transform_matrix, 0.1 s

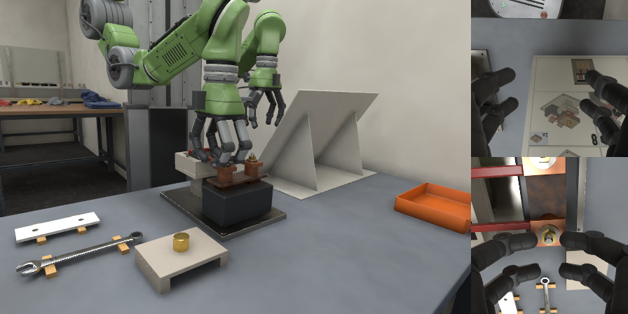R 475 -47 121, 0 0 -100, 98 17 0, 20, tips 19 -18 130, 18 17 131, -18 17 131, -18 -17 131. L 250 190 168, 0 -1 -100, -20 98 0, 72, tips 18 44 146, 18 -44 147, -18 -44 147, -18 44 147. Base. Camera 948 -262 271, -86 45 -25, 46 89 5
right matrix: -0.173 0.985 0.002 0.475 0.985 0.173 0.000 -0.047 0.000 0.002 -1.000 0.121; gripper: 0.020; thumb: 0.019 -0.018 0.130; index: 0.018 0.017 0.131; middle: -0.018 0.017 0.131; ring: -0.018 -0.017 0.131
left matrix: -0.980 -0.200 -0.002 0.250 -0.200 0.980 -0.005 0.190 0.003 -0.005 -1.000 0.168; gripper: 0.072; thumb: 0.018 0.044 0.146; index: 0.018 -0.044 0.147; middle: -0.018 -0.044 0.147; ring: -0.018 0.044 0.147
base: 0.000 0.000 0.000

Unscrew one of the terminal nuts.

right matrix: -0.176 0.984 0.002 0.475 0.984 0.176 0.000 -0.047 0.000 0.002 -1.000 0.122; gripper: 0.016; thumb: 0.019 -0.015 0.130; index: 0.018 0.014 0.131; middle: -0.018 0.014 0.131; ring: -0.018 -0.014 0.131
left matrix: -0.980 -0.200 -0.001 0.250 -0.200 0.980 -0.006 0.190 0.002 -0.005 -1.000 0.168; gripper: 0.073; thumb: 0.018 0.044 0.147; index: 0.018 -0.044 0.146; middle: -0.018 -0.044 0.146; ring: -0.018 0.044 0.146
